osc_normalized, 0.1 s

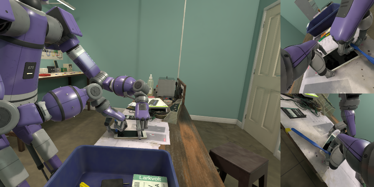R 402 68 7, 0 0 -100, 92 39 0, 1, tips 18 36 106, 18 59 106, 6 45 62, -10 43 56. L 503 89 14, 1 -1 -100, -26 96 -1, 47, tips 15 -4 124, 15 -89 125, 6 -45 63, -10 -43 55. Base. Camera 598 -548 329, -15 97 -20, 99 16 5

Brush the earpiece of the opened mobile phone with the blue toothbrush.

[0.006, -0.014, 0.000, 0.000, 0.000, 0.000, 0.99, 0.000, 0.000, 0.000, 0.000, 0.000, 0.000, 0.000, 0.000, 0.000, 0.000, 0.000, 0.000, 0.000, 0.000, 0.000, 0.000, 0.000, 0.000, 0.33, 0.000, 0.000, 0.000, 0.000, 0.000, 0.000, 0.000, 0.000, 0.000, 0.000, 0.000, 0.000, 0.000, 0.000, 0.000]
